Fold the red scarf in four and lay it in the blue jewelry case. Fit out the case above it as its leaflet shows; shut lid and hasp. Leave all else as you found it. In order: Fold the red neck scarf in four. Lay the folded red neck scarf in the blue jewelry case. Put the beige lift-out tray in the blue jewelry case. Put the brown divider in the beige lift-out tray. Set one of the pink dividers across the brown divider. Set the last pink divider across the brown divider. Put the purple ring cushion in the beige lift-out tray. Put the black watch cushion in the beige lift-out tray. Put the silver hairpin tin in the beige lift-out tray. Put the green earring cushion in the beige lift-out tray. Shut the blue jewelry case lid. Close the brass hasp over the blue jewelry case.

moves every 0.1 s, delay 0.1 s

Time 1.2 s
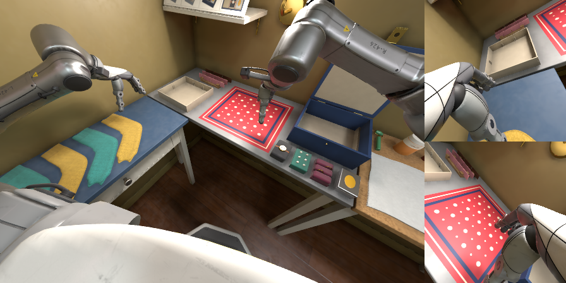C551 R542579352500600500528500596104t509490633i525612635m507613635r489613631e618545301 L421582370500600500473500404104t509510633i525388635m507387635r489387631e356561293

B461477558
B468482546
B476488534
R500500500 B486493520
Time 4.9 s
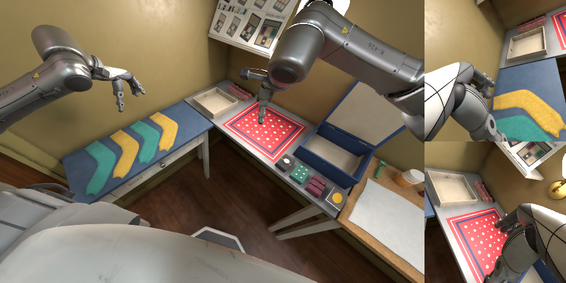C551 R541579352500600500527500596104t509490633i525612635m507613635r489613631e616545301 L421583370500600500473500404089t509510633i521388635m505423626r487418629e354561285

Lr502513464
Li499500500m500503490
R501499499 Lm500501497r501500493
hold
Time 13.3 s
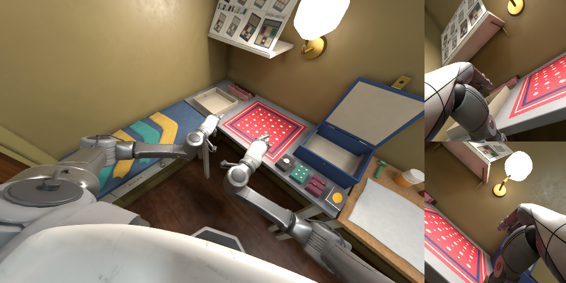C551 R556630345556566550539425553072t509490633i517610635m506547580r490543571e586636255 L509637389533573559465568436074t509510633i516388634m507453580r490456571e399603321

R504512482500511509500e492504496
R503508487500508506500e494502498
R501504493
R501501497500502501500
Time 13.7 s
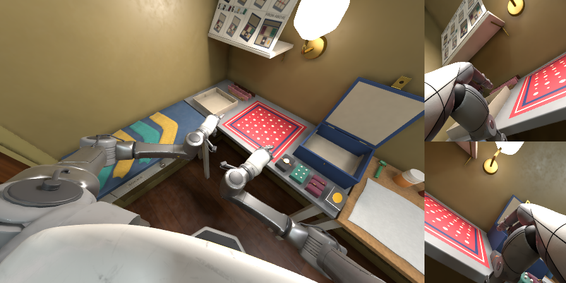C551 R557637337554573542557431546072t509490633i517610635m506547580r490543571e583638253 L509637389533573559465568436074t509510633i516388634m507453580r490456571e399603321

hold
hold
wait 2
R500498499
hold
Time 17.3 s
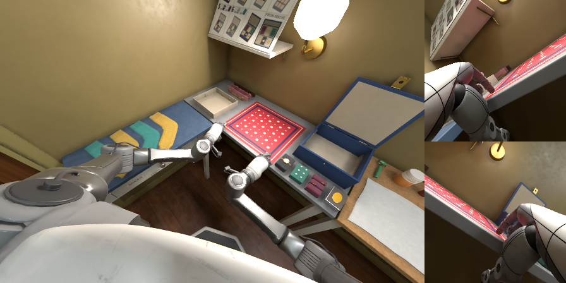C551 R562656342554573542558432545050t512508634i516601635m506548581r490544571e578642243 L515656395533573560465568436049t512492634i516400635m507453580r490456571e411612320

R491501491500501500500i501488501e496501499 L492501491i500510500
R491501491i501486501 L492501492i500510501
R491501491i501485501 L491502492i501510501
R491501491i501485500 L491502492i501511501e492497498
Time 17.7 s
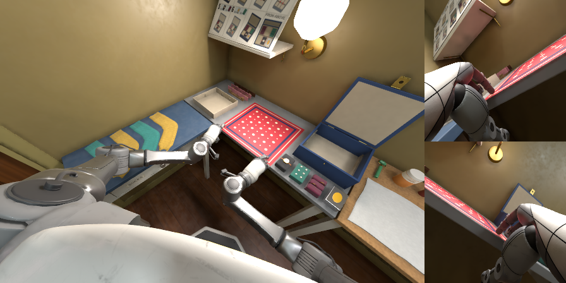C551 R559656338555572542557431544049t512508634i516600635m506547580r490544571e577643243 L512656392533573560465569436047t512491634i516403635m507453580r490456571e407612318

R492502491i500484500 L492502492
R495502494i500484500 L495502495i501512500
R498502497i500484500 L498501497i500512500
R500497499i501483500 L500497498i500513500
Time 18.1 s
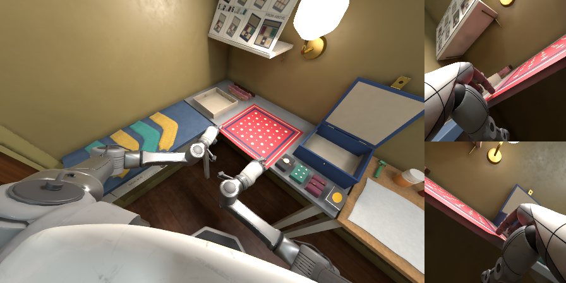C551 R556656336555572542557431544048t512508634i516598635m506547580r490544571e575643241 L509656389533573560465569436047t512491634i516403635m507453580r490456571e404611317

R501492499i501483500 L500492499
R502488500i501485500 L502488501
R504488501i501490500 L503486502
R503491501i501500500 L503490501i500497501
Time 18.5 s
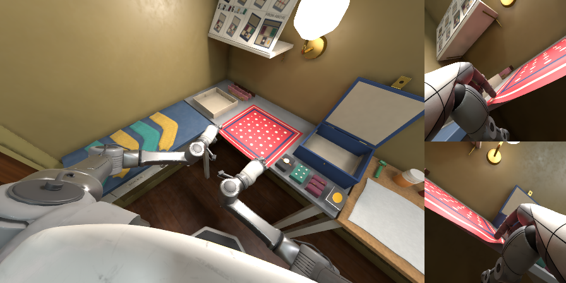C551 R556653335554573542558431544041t512508634i516584635m506547580r490544571e575643241 L509653389533573560465568436041t512491634i516415635m507453580r490456571e403610317

Ri500510501 L502495499i500492500
Ri499512500 Li500492500
Ri499509500 Li500494500
hold
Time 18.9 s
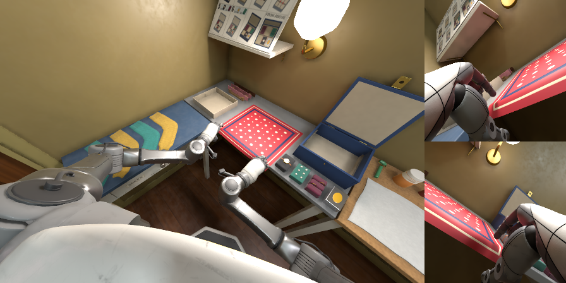C551 R556651336554573542558432544043t512508634i517589636m506547580r490544571e575643242 L510651389533573560465568436044t512492634i516409635m507453580r490456571e403610318

Li500499500
Ri500501500
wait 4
R509500503t500498500 L506500505
R517500508t500502500i500496500 L512500510t500497500i500504500
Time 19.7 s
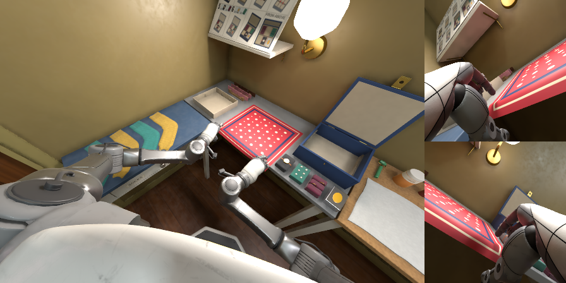C551 R556651336554573542558432544046t512508634i516594636m506547580r490544571e575643242 L510651390533573560465568436046t512492634i516406636m507453580r490456571e403610318

R522498510i500495500 L515498513t501496500e517499511
R521495509 L514496512i500505500
R514494505t500502500i500495500e503500497 L509494509t501497500i500505500
R507494501t500502500i500495500e496502494 L503494503t501497500i500505500
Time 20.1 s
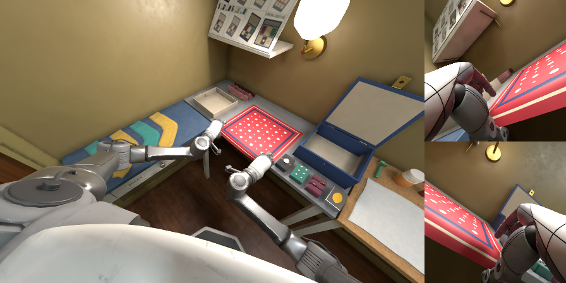C551 R564650340554573542558432544042t512510634i516589636m506547580r490544571e579642243 L515650395533573560465568436040t512488634i516411636m507453580r490456571e408609321

R501495498i500495500e495502495 L499493500i500505500
R499495497t500502500i500495500 L498494498t500497500i500505500
R498496497i500495500 L498495498i500505500
R498496497t500502500i500495500 L498496498t500498500i500505500
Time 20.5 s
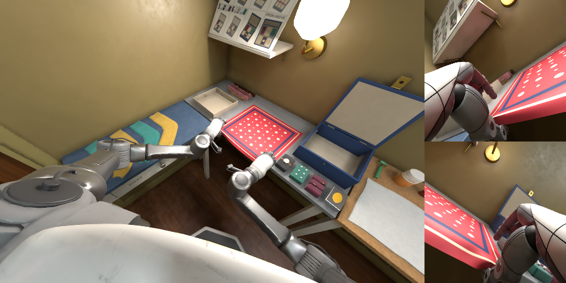C551 R565648340554573542558432544037t512512634i516583636m506547580r490544571e578643241 L515649395533573560465568436033t513485634i516418636m507453580r490456571e409609322

R498497497t500502500i500495500 L498497498t500498500i500505500
R498498497t501503500i500495500 L497497498t501497500i500505500
R499498497t501503500i500494500 Lt501496500i500506500
R499498497t501504500i500494500 L498498498t501496500i500506500
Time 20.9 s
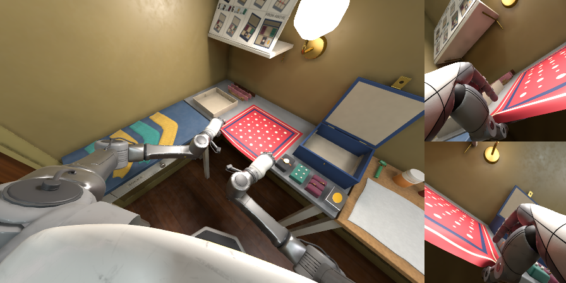C551 R564648339554573542558432544031t513514634i517577636m506547580r490544571e578643240 L514647395533573560465568436028t513482634i517423636m507453580r490456571e408608322

R499498497t501504500i500494500 L498498498t501496500i500506500
R498498497t501505500i500494500 L497498498t501496500i500506500
R498498497t501505500i500494500 L498498498t501496501i500506500
R498499497t501506500i500494500 L498498498t501496501i500506500
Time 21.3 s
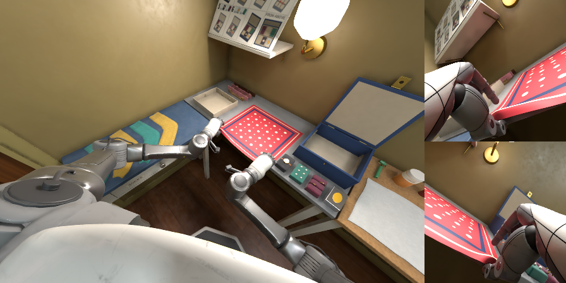C551 R563647338554573542558432544023t513519634i517570636m506547580r490544571e577643240 L513647395533573560465568436019t514477634i517431636m507453580r490456571e406608322

R499499497t501505500i500494500 L498498498t501495500i501506500
R499498497t501505500i501494500 L498498498t501494500i500506500
R499498497t501505500i501494500 L498498498t501493500i500506500
R498498497t501505500i501493500 L497498498i501506500
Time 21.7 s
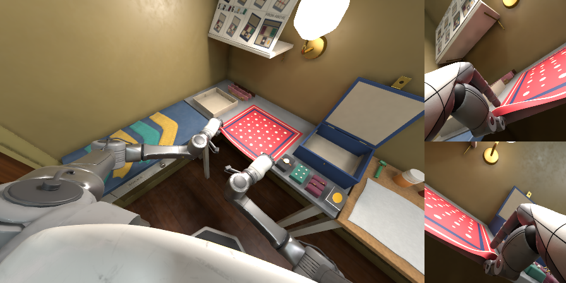C551 R563647337554573542558432544013t514525634i517562636m506547580r490544571e577643240 L512647394533573560465568436009t515471634i517438636m507453580r490456571e405607321

Rt501506500i500494499 L498498498t501494500i501507499
Rt501506500i501493498 L499498498t501494500i501507499
Rt501506500i501494498 Lt501494500i501506499
Rt501505500 L500499499t501494500
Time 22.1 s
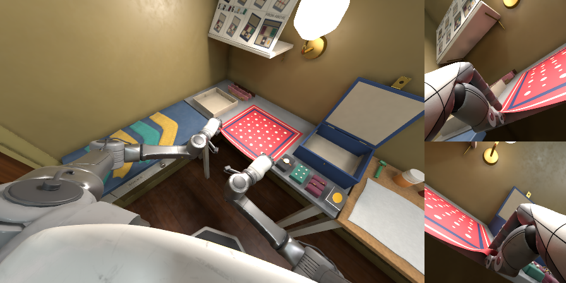C551 R562646337554573542558432544002t516532634i518554635m506547580r490544571e577643239 L511646394533573560465568436000t516464635i518445635m507453580r490456571e404607321

Rt501505500i500499500 Lt501494500
Rt501505500 Lt501494500
Rt501505500 Lt501493499
Rt501506500i500499500 Lt501492499
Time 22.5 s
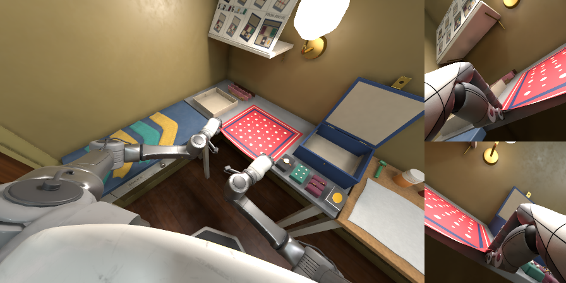C551 R562646337554573542558432544000t516537635i518553635m506547580r490544571e577643239 L511646394533573560465568436000t517460635i519445635m507453580r490456571e404607321

Rt501507500 Li499501500
Rt501507499i500497499 Lt502480492i502517493m500500498r500500498
Rt502509499 Lt504466484i506532484m500500497r500500497
Rt501507498 Lt506457477i505540475m500500496r500500497
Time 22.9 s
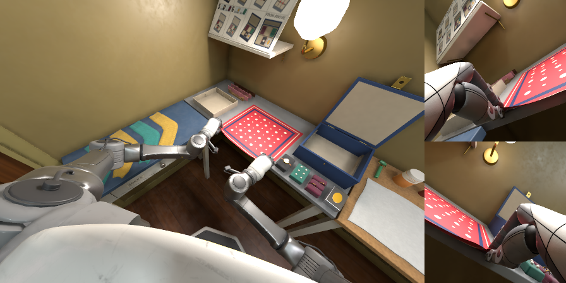C551 R562646337554573542558432544000t517540636i518555636m506547580r490544571e576643240 L511646394533573560465568436000t517458635i526447635m507453579r490456570e404607321

Rt503522492i504481492m500500498r500500498 Lt506457478i499534478m500500497r500500497
Rt505535483i507467482m500500496r500500497 Lt506458478i505538476m500500497r500500497
Rt506542477i509461476r500500497 Lt506458478m500500497r500500497
Rt506542478m500500497r500500497 Lt506458478m500500497r500500497
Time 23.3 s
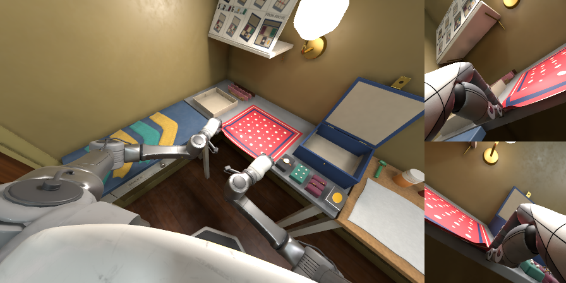C551 R562646337554573542558432544000t517541635i518555635m506547578r490544569e576643240 L511646394533573560465568436000t517456635i519447635m507453575r490456566e404607321

Rt506542478m500500497r500500497 Lt506458478m500500497r500499497
Rt506541478m500500497r500500497 Lt506458477m500500497r500499497
Rt506541478m500500497r500500497 Lt506458477m500500497
Rt506541478m501500497r500501497 Lt506458477m500499497r499499498
